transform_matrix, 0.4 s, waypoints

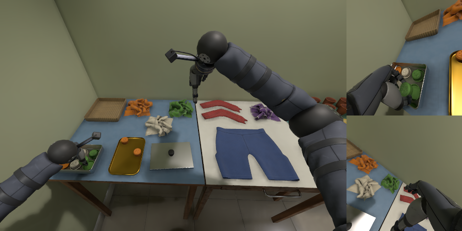R 606 -76 322, 0 0 -100, 100 0 0, 96, tips 15 -12 123, 21 106 124, 4 106 125, -13 107 122, -28 104 102. L 452 401 64, 0 0 -100, -71 -70 0, 20, tips 15 -22 124, 15 -69 125, 7 -44 66, -10 -41 60, -22 -40 54. Base. Head 0 43. Camera 133 1 634, 73 1 -68, 1 -100 0
right matrix: 0.001 1.000 -0.001 0.606 1.000 -0.001 0.000 -0.076 0.000 -0.001 -1.000 0.322; gripper: 0.096; thumb: 0.015 -0.012 0.123; index: 0.021 0.106 0.124; middle: 0.004 0.106 0.125; ring: -0.013 0.107 0.122; little: -0.028 0.104 0.102
left matrix: 0.703 -0.711 -0.003 0.452 -0.711 -0.703 -0.001 0.401 -0.002 0.003 -1.000 0.064; gripper: 0.020; thumb: 0.015 -0.022 0.124; index: 0.015 -0.069 0.125; middle: 0.007 -0.044 0.066; ring: -0.010 -0.041 0.060; little: -0.022 -0.040 0.054
base: 0.000 0.000 0.000
head: 0.009 0.754

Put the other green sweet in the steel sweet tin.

right matrix: 0.000 1.000 -0.001 0.606 1.000 0.000 0.000 -0.076 0.000 -0.001 -1.000 0.323
left matrix: 0.703 -0.711 -0.003 0.451 -0.711 -0.703 0.000 0.401 -0.002 0.002 -1.000 0.057; gripper: 0.005; thumb: 0.016 -0.031 0.123; index: 0.015 -0.061 0.124; middle: 0.006 -0.044 0.066; ring: -0.010 -0.042 0.059; little: -0.021 -0.040 0.054
